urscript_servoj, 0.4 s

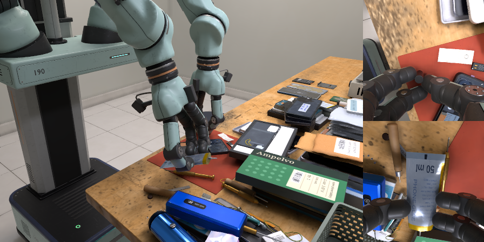R joints -2 56 -1 86 -40 26 -89, 759 -156 70, 34 12 -93, -35 94 -1, 29, tips 0 -28 159, 15 25 160, -15 23 161. L joints -36 68 -36 88 13 44 154, 634 64 25, 1 0 -100, 98 -22 1, 0, tips 0 8 176, 15 -19 178, -15 -5 176. Torso joints 519. Camera 1080 -588 399, -58 70 -41, 77 64 1
servoj([-0.0344, 0.9690, -0.0089, 1.4957, -0.7035, 0.4520, -1.5543]) # right
rq_move(207) # right
set_thumb([0.000, -0.028, 0.159]) # right
set_index([0.015, 0.025, 0.160]) # right
set_middle([-0.015, 0.023, 0.161]) # right
servoj([-0.6242, 1.1916, -0.6365, 1.5342, 0.2193, 0.7652, 2.6897]) # left
rq_move(255) # left
set_thumb([0.000, 0.008, 0.176]) # left
set_index([0.015, -0.019, 0.178]) # left
set_middle([-0.015, -0.005, 0.176]) # left
set_torso([0.519])

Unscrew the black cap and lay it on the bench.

rq_move(231) # right
set_thumb([0.000, -0.018, 0.155]) # right
set_index([0.015, 0.018, 0.158]) # right
set_middle([-0.015, 0.012, 0.155]) # right
servoj([-0.6236, 1.1920, -0.6358, 1.5344, 0.2200, 0.7641, 2.6897]) # left
rq_move(246) # left
set_thumb([0.000, 0.015, 0.176]) # left
set_index([0.015, -0.025, 0.178]) # left
set_middle([-0.015, -0.012, 0.176]) # left
